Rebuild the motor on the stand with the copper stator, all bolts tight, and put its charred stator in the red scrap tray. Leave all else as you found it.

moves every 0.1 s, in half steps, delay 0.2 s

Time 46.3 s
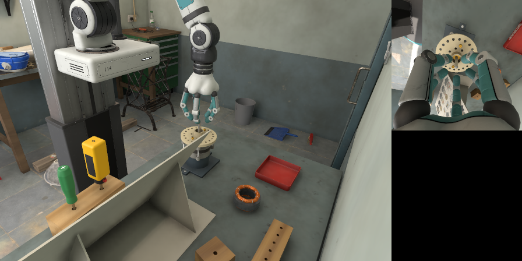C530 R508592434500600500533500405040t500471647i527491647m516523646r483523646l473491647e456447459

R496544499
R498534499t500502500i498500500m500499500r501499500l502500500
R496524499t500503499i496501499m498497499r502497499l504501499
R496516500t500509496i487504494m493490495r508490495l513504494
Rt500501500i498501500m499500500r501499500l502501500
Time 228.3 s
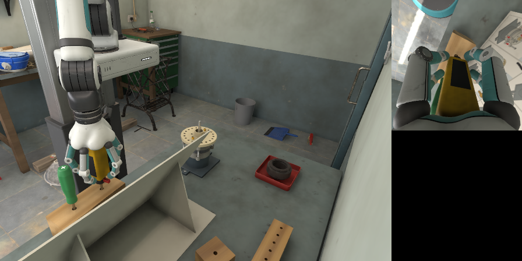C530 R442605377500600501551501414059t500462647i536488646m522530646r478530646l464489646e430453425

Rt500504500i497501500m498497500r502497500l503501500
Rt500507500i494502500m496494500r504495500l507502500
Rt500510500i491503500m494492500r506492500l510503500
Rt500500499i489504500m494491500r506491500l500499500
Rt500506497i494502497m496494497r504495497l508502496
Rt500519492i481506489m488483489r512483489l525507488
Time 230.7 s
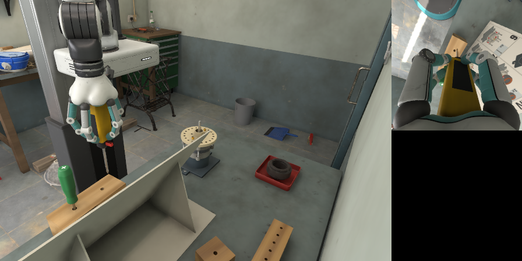C530 R447577387499600500551501414040t500470646i526492644m516521645r484522645l472490645e425439454

R561468583
R565472582
R568476579
R574478575
R578480570
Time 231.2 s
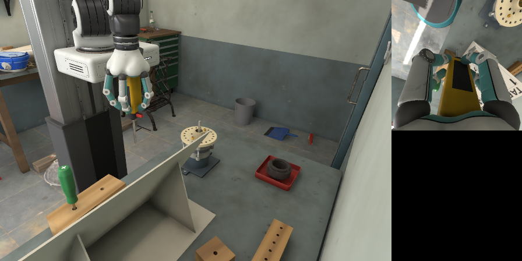C530 R464569409499600500551501414040t500470646i526492644m516521645r484522645l472490645e422435470

R582482565
R585486564
R591490560
R593494554
R595498549
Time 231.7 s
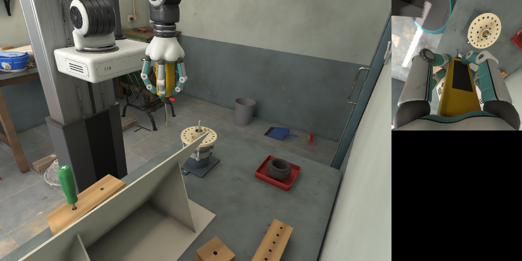C530 R486564428499600500551501414040t500470646i526492644m516521645r484522645l472490645e425436472

R594506544
R583516536
R565526525i467510478m480470475r522471475l535517474
R538530512
R514526503
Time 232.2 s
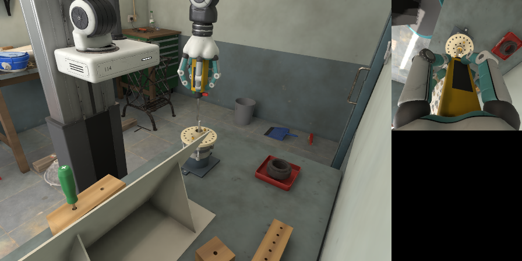C530 R510567439499600500551501414040t500470646i526492644m516521645r484522645l472490645e440439468

R500514500
R496502499499500497500
R496498499
hold
hold
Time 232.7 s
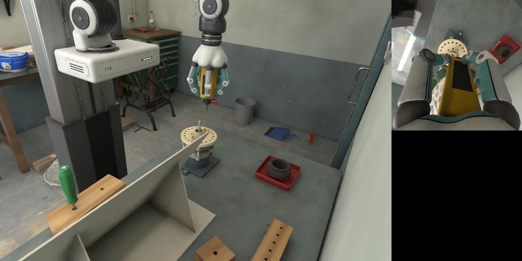C530 R514572440500600500551500414040t500470646i526492644m516521645r485523645l472491645e444440467

hold
hold
hold
R494496498
hold
hold
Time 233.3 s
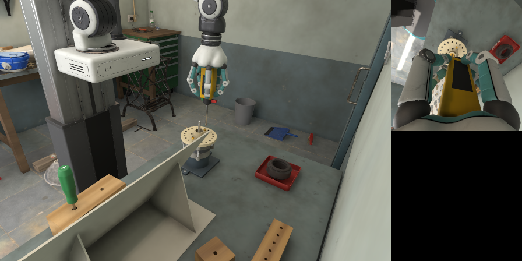C530 R514572440500600500551500414040t500470646i526492644m516521645r485523645l472491645e444440467

hold
R496502500
R496508500501500503500
R494510500
R496510499
